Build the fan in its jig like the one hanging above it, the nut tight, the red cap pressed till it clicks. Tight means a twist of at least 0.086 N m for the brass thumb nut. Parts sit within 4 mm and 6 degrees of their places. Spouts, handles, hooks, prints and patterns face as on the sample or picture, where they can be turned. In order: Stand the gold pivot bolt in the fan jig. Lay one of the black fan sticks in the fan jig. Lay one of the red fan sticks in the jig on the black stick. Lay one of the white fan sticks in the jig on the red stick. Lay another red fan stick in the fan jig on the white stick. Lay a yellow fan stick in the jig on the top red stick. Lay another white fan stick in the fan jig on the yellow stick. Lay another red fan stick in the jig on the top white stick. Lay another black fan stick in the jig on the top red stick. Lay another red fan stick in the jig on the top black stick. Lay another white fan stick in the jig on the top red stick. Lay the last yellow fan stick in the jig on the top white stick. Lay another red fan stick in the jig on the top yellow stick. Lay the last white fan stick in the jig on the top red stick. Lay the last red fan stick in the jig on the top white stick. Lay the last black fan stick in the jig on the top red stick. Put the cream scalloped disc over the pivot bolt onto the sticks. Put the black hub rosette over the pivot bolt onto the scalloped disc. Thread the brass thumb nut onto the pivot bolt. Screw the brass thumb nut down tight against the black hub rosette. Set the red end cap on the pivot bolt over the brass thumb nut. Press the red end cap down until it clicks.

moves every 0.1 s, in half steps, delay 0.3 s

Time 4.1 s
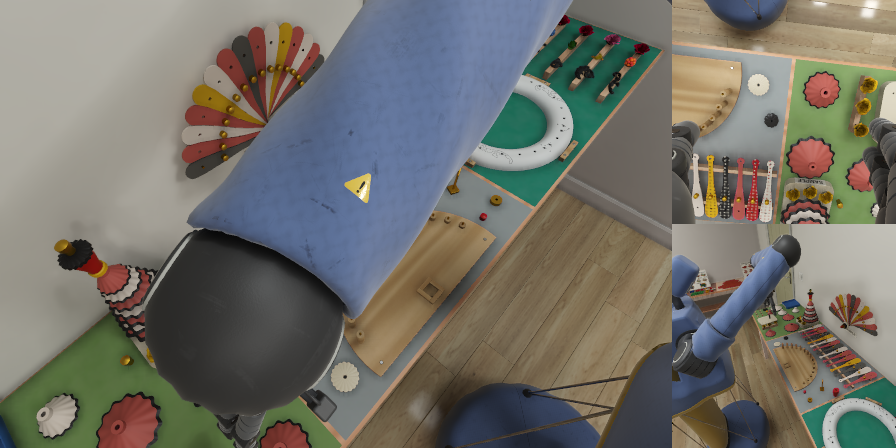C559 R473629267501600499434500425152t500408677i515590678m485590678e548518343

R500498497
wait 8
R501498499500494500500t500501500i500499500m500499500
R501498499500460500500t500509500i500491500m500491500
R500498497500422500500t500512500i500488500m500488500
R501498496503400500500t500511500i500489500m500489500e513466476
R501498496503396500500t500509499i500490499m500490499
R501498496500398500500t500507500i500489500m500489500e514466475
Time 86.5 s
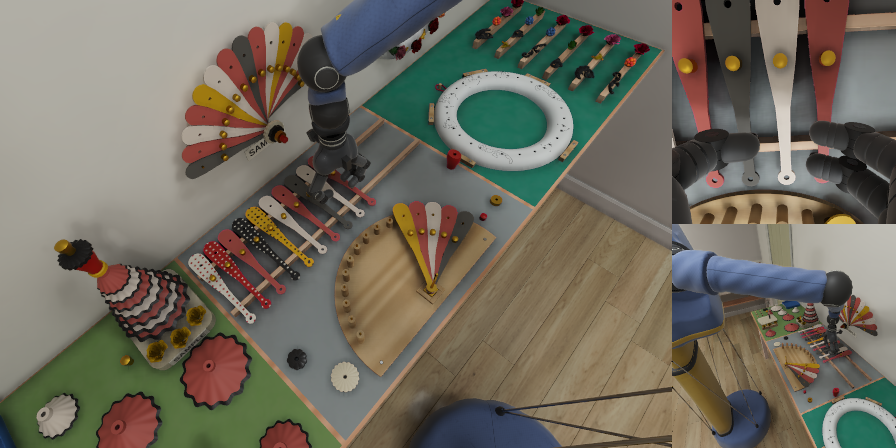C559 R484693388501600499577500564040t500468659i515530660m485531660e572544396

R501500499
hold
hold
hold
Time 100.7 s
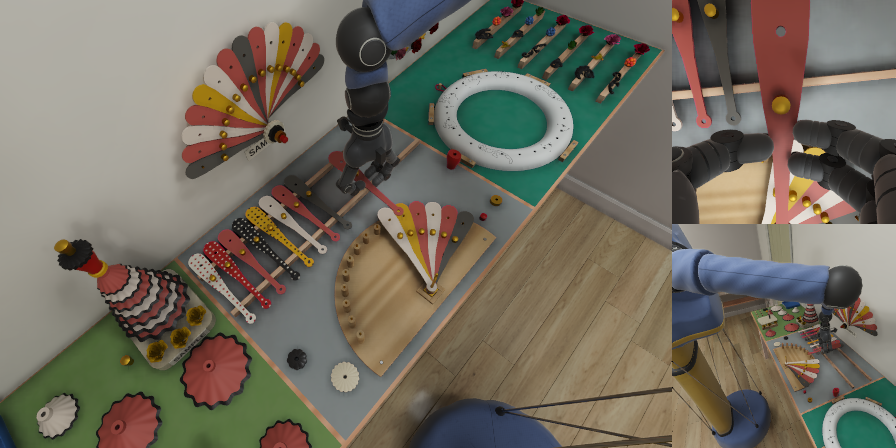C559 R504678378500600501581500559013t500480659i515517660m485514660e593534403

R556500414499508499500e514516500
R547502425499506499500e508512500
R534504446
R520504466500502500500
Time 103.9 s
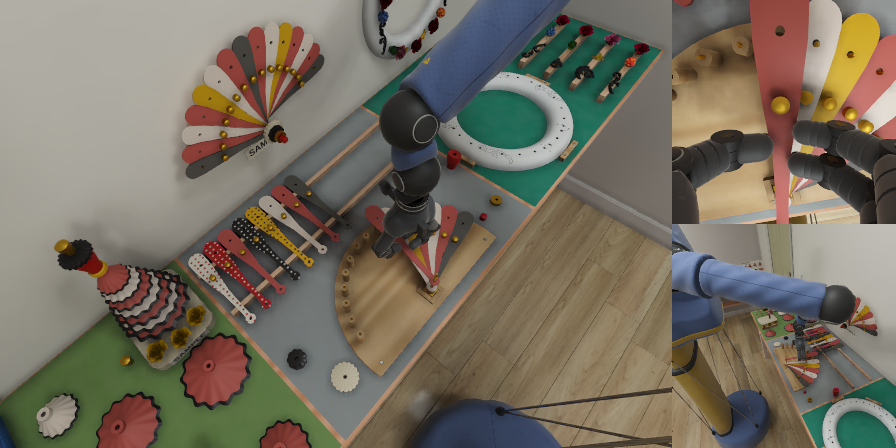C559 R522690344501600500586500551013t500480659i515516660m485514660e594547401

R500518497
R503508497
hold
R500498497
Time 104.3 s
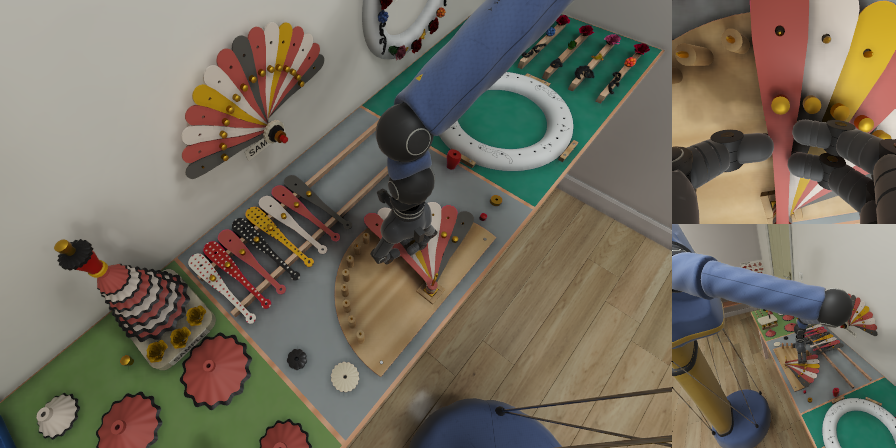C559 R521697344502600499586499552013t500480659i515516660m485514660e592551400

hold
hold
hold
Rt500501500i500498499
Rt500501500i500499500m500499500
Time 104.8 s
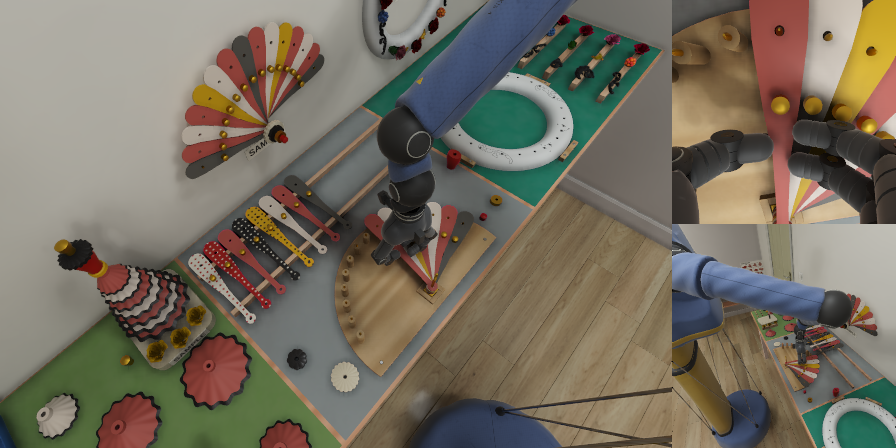C559 R521698344502600499586499552013t500480659i515516660m485514660e592552400

Rt500498500i500502500m500502500
Rt500497500i500503500m500503500
Rt500495500i500505500m500505500
Rt500492500i500509500m500510500
Rt500490500i500512500m500514500
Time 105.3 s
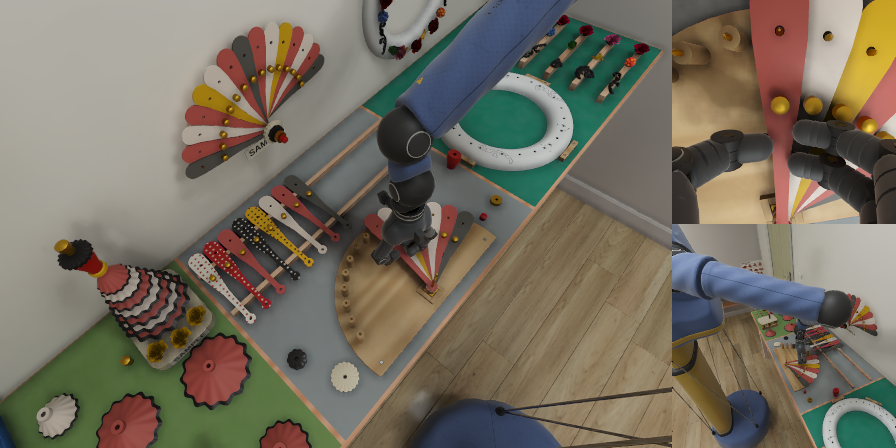C559 R521698344501600499586499552014t500479659i515516660m485514660e592552400

Rt500493500
hold
hold
R500490497
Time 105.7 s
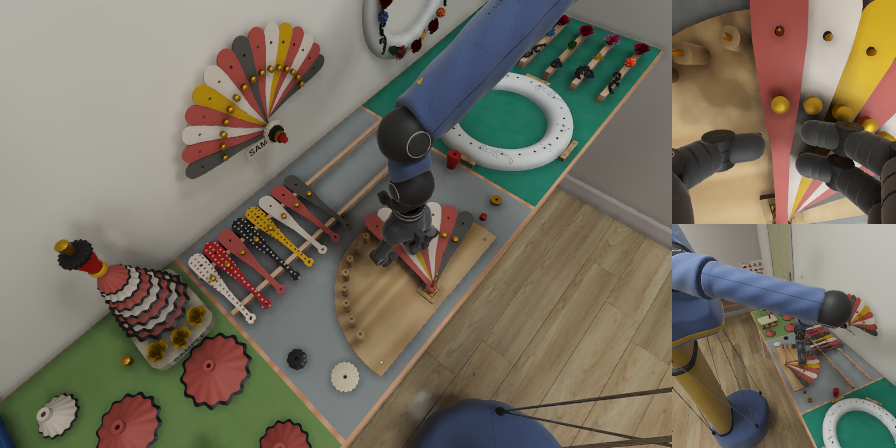C559 R521698344501600499586499552030t500471659i515525660m485524660e592552400

R500478497
R490462507
R476444521500496500500
R452442539500492500500
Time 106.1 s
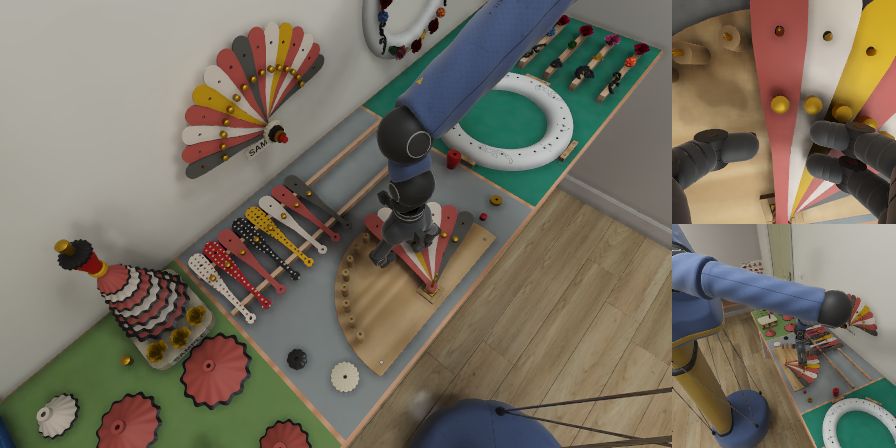C559 R522698344501600499586499552041t500467659i515531660m485531660e592552400

R429458553500490500500e469464500
R415478562500490500500e453476493
R411492563501490501500e449486488
R409498565501490501500
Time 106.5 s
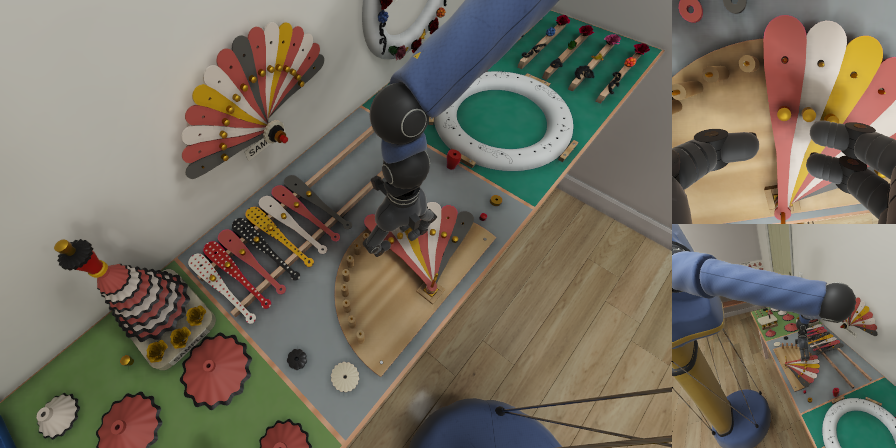C559 R517688349501600499584500554041t500467659i515531660m485531660e592545401

R409498565501490501500
R413504563501492501500
R418516559503492503500
R428532555503494503500
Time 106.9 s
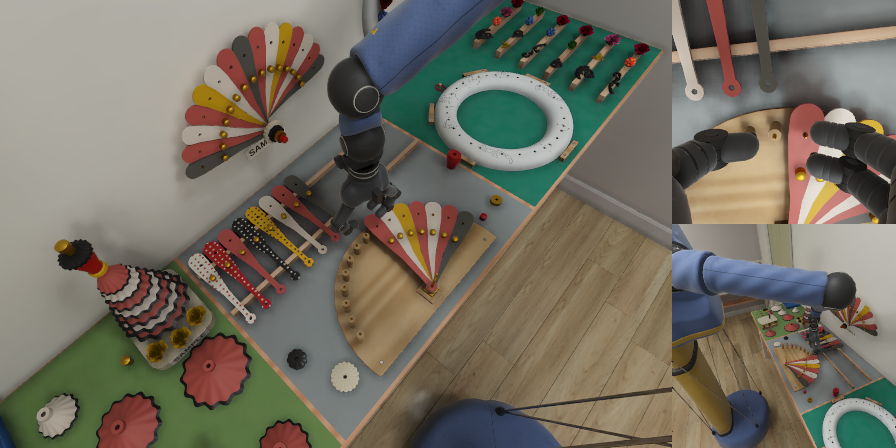C559 R498686363501600499580500560041t500467659i515531660m485531660e581541399

R439544546501494501500
R456544535
R473534521
R489522511
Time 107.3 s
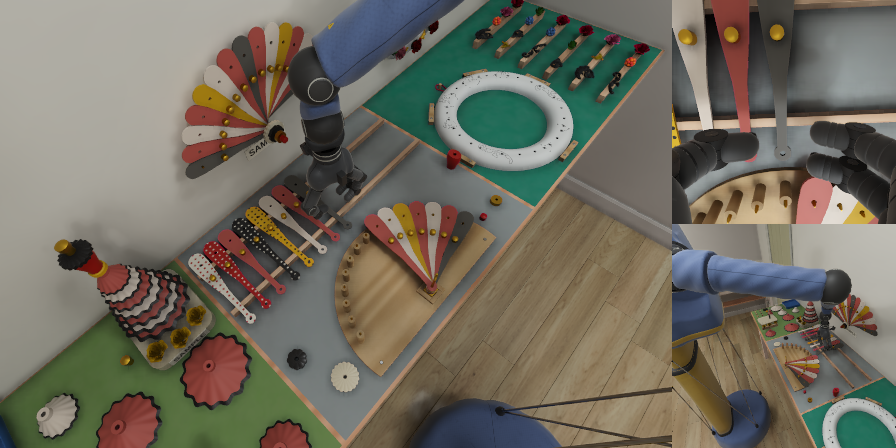C559 R481690376500600499576500565041t500467659i515531660m485531660e569543394

hold
hold
hold
R500498497
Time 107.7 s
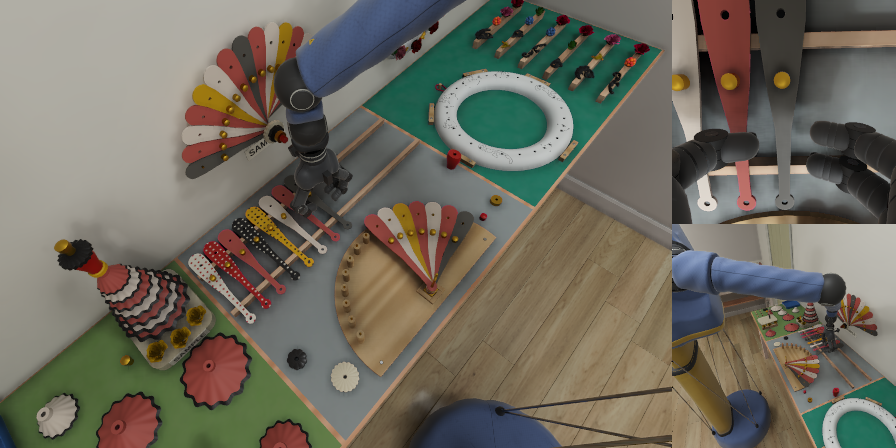C559 R474698382501600499575500566041t500467659i515531660m485531660e563548390

hold
hold
R500498497
hold
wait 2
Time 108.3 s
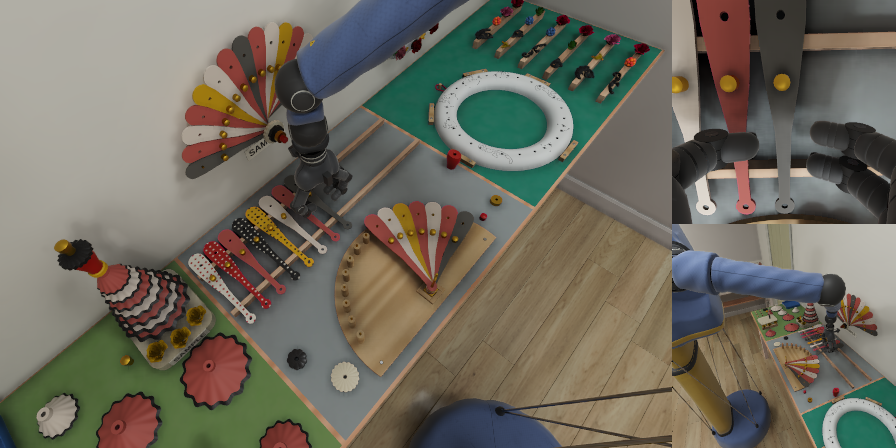C559 R474699382500600499575500566041t500467659i515531660m485531660e563549390

R491508506503498500500t500507499i500495500m500495500
R483516514
R483520511i500495500
R490514507i500495500m500495500
R497508500t500501500i500495500m500495500
R500502500t500501500i500495500m500495500
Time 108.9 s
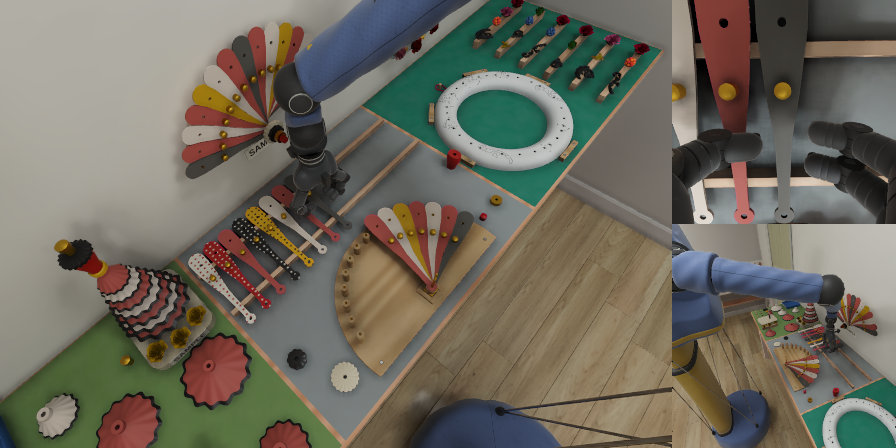C559 R472701383500600500575500567033t500472659i515528660m485528660e560550389

Rt500502501i500495500m500495500
Rt500503501i500495500m500495500
Rt500503501i500495500m500495500
Rt500503500i500495500m500495500
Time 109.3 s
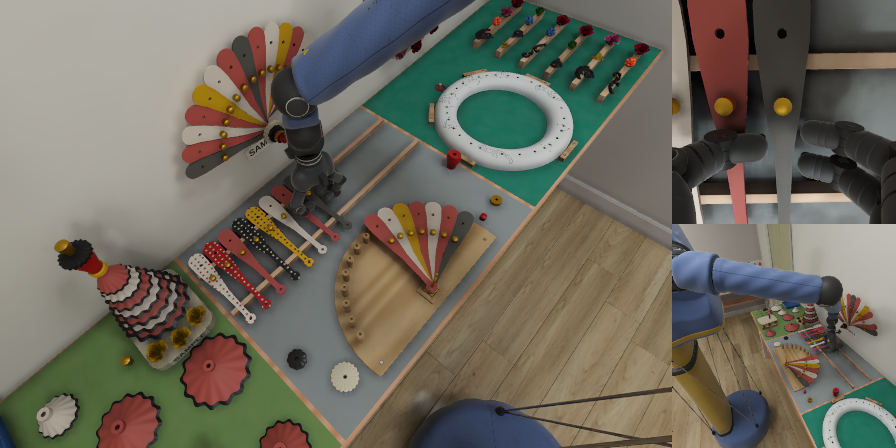C559 R471703385500600500575500566025t500475658i515522660m485522660e559552388

R501500496t500503500i500495500m500495500
Rt500499500i500500499m500495500
Ri500500499m500499500
Rt500502499i500498499
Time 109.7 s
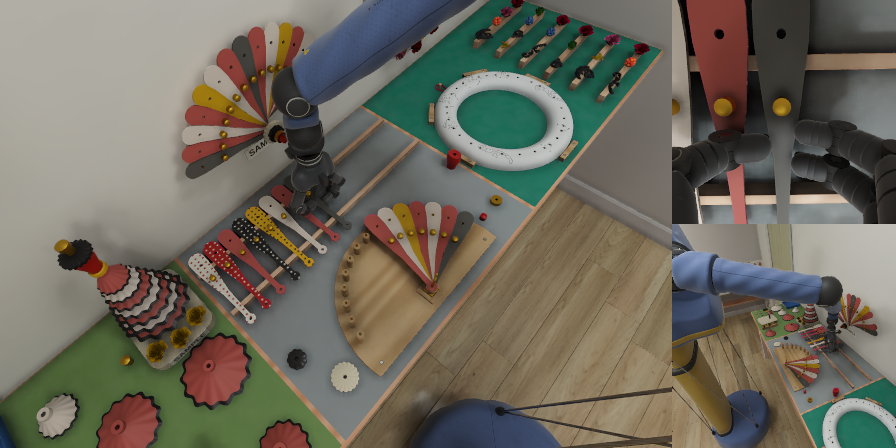C559 R471703385500600500575500566016t500478658i515517660m485517660e559552388

Rt500503499i500497499m500500499
hold
Rm500499500
hold
hold
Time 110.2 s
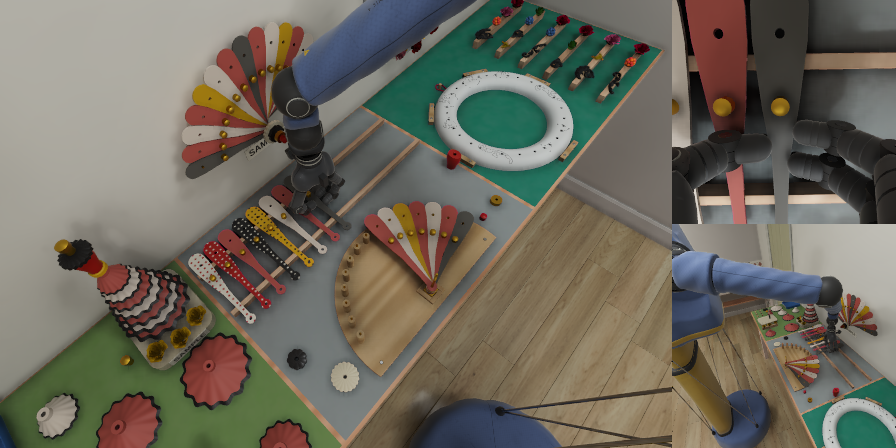C559 R471703385500600500575500566014t500479658i515516660m485514659e559552388

R506486492
R511472486
R523448475
R536430462
R544410456
R547408451e539442529
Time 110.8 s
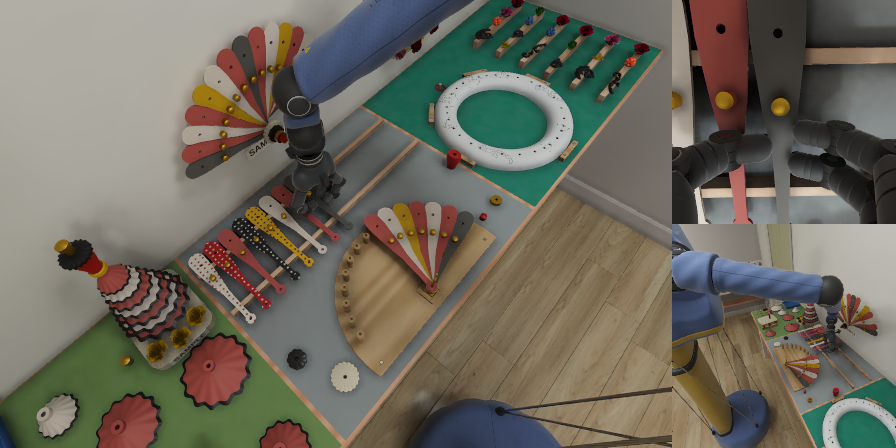C559 R472701384500600500575500566014t500479658i515516660m485514660e561550389

R554424438
R566452424
R574478413
R578492409
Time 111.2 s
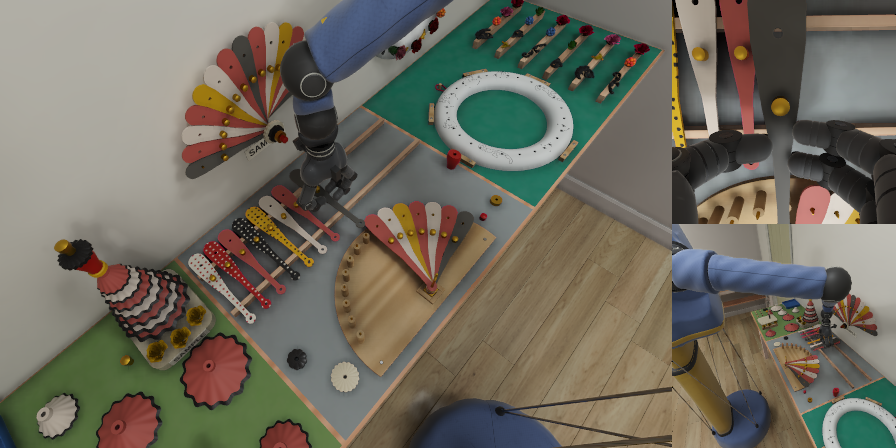C559 R480685376499600501575500566014t500479658i515516660m485514660e570539396

R578498409
R577498410e527510507
R573500417e523512506
R566502424e518514504
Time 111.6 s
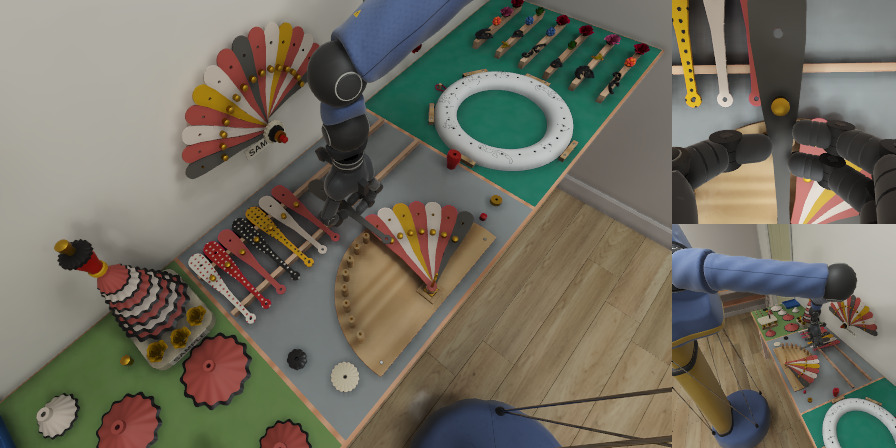C559 R495678359500600501575500566014t500479658i515516660m485514660e579536399

R550506442e508514500
R530504465
R511502483
R504500493
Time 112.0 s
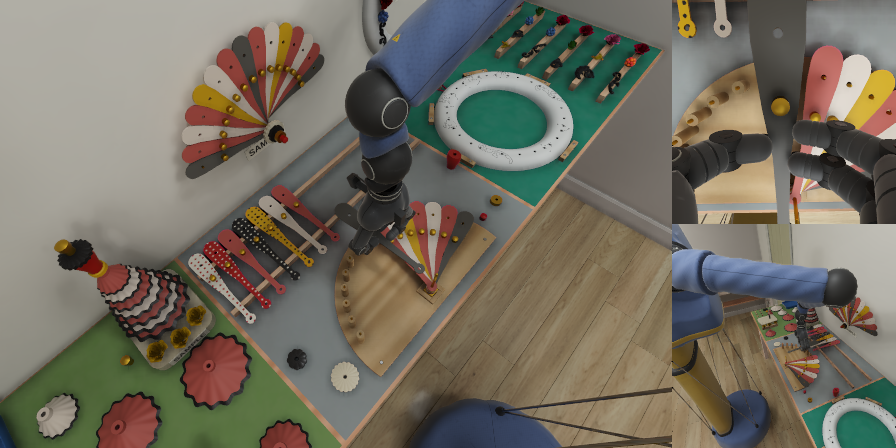C559 R510679342500600501575500566014t500479658i515516660m485514660e583539400

hold
hold
R511496511
R521496521
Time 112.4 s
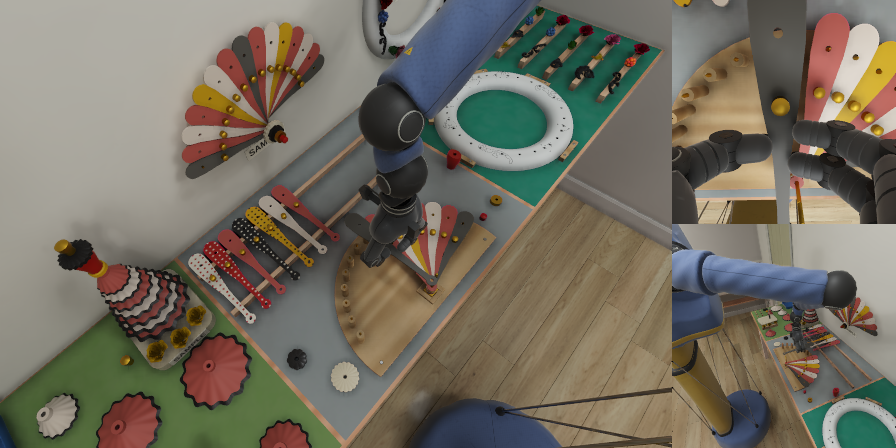C559 R514680337500600501575500566014t500479658i515516660m485514660e583540400

R520498520
R510500507
R503506500
R499512499t500502501i500496499m500498499
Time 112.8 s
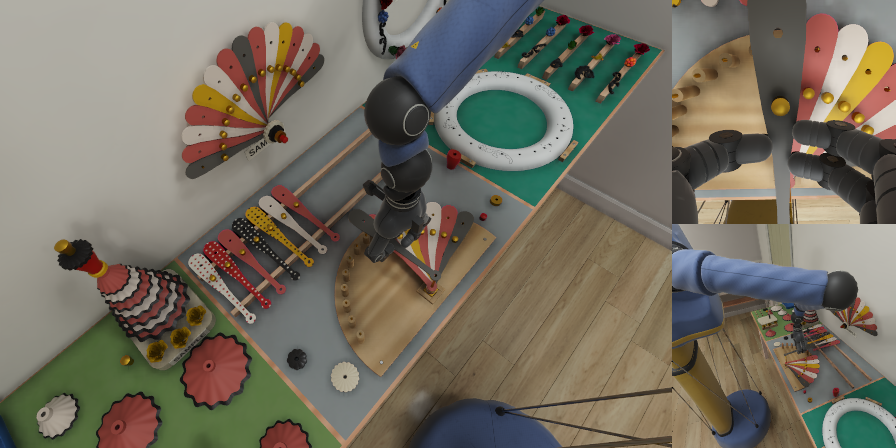C559 R517680340500600500575500566014t500479658i515516660m485514660e587539401

hold
R500502497
hold
hold
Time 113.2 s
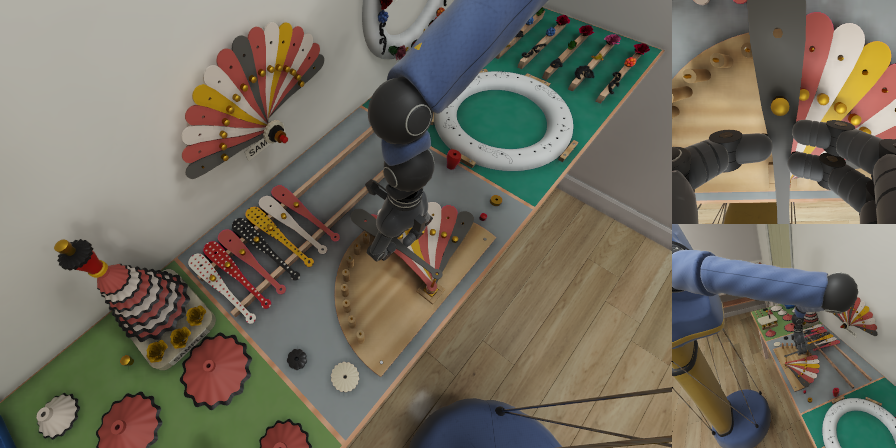C559 R517682341500600500575500566014t500479659i515516660m485514660e588540401

R499514496
R499528496
R500534497
R500524497
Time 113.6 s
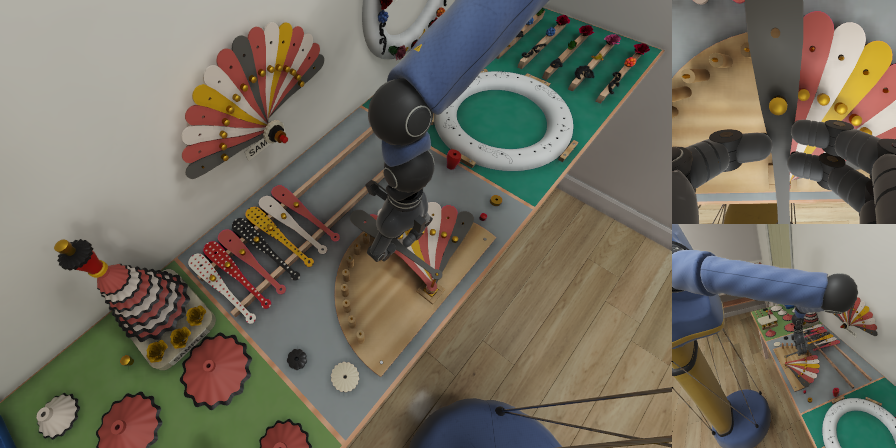C559 R517682341500600500575500566014t500478660i515515660m485514660e588541401

R501514496
R500502497
Rt500503498i500498498
hold
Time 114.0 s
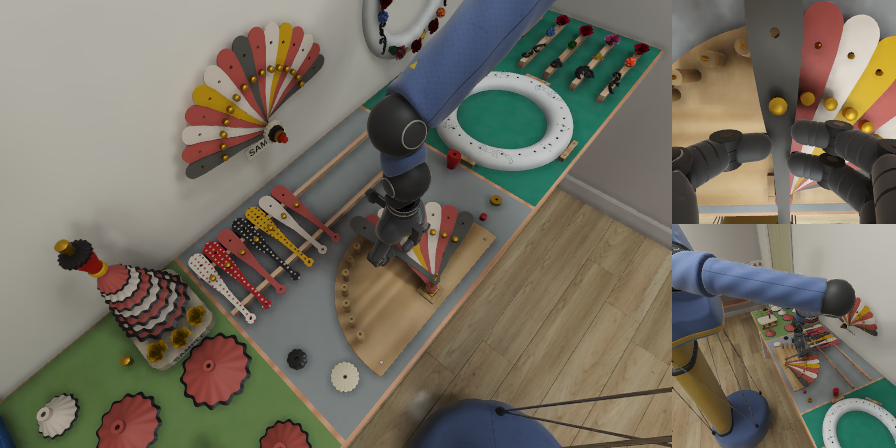C559 R517688341500600500575499566014t500478660i515515660m485514660e587545400

R500500497
R501510499
R501520499499502499500
R503528500499504499500
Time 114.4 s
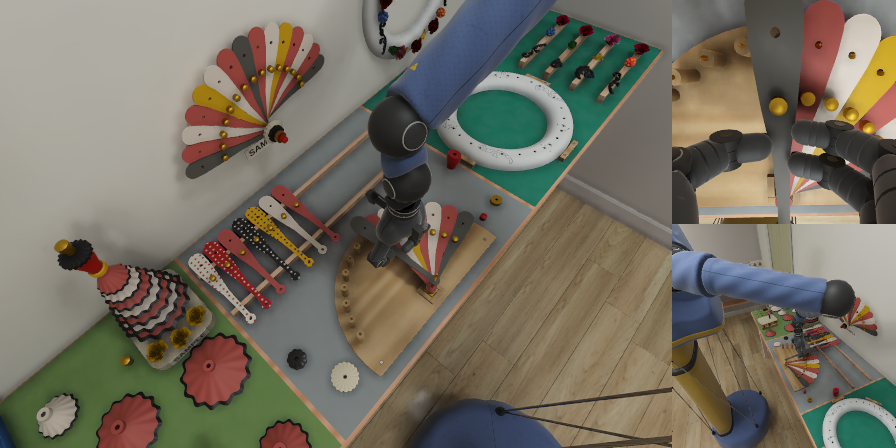C559 R517689341500600500575500566014t500479660i515515660m485514660e587545400

R503530500
R503526500
R500518497
hold
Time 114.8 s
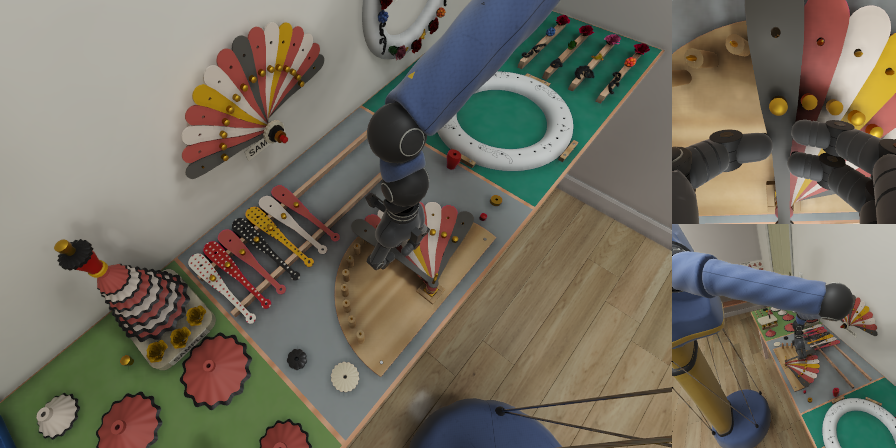C559 R518694341501600499576500565014t500479659i515515660m485514660e587548399

hold
hold
hold
Ri500498500m500499500
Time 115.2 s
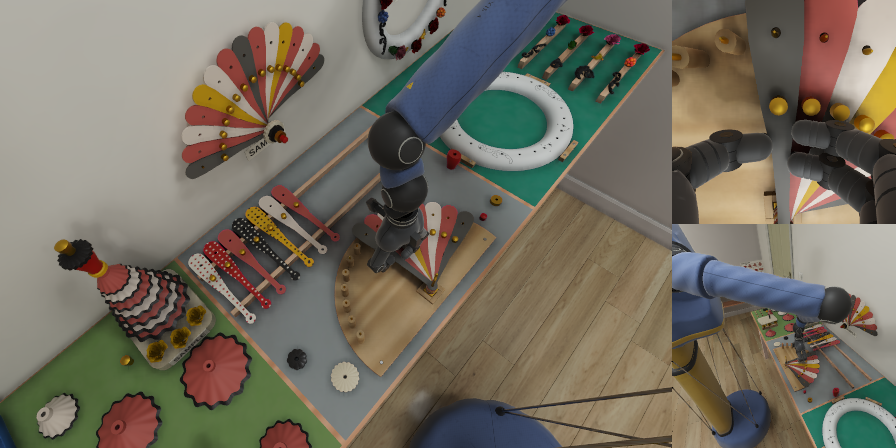C559 R518697341501600500576500565014t500479659i515515659m485514660e587551399

Rt500501500i500499500
Rt500499500i500501500m500501500
Rt500497500i500502500m500502500
Rt500496500i500504500m500504500
Rt500495500i500505500m500505500
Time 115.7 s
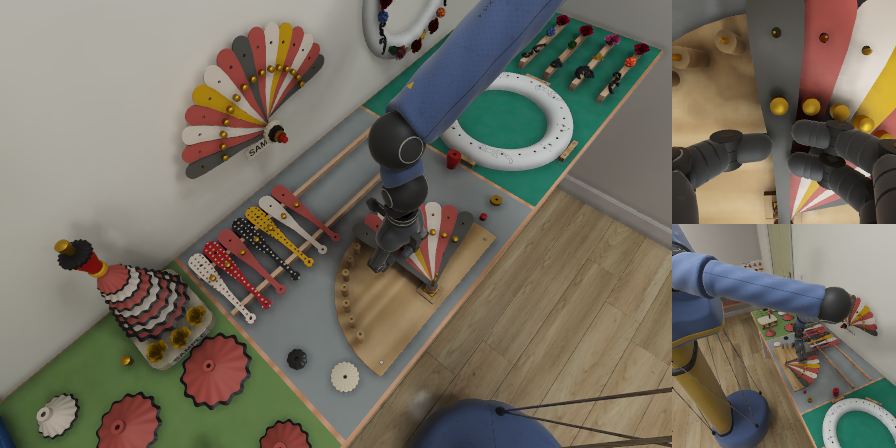C559 R518697341501600500576500565014t500479659i515516660m485514660e587551399

Rt500490500i500512500m500514500
Rt500492499i500512500m500513500
Rt500495499i500509500
hold
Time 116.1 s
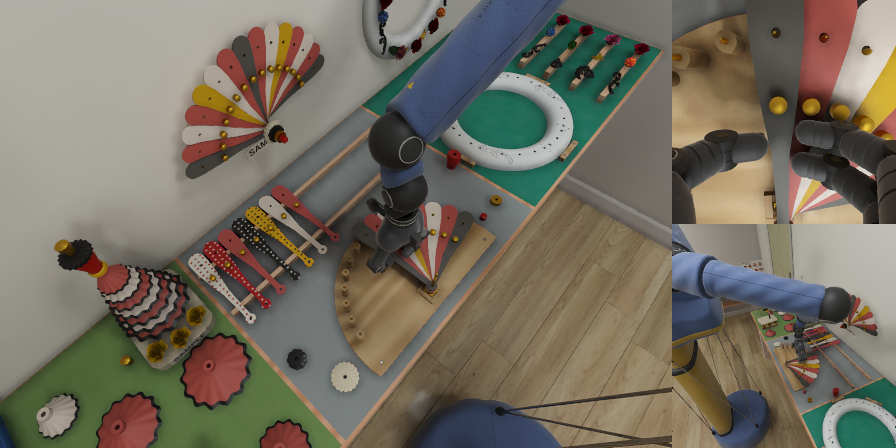C559 R518697341501600500576500565022t500474659i515520660m485518660e587551399

R500496497
R500486497
R496470501e500478506
R479452515
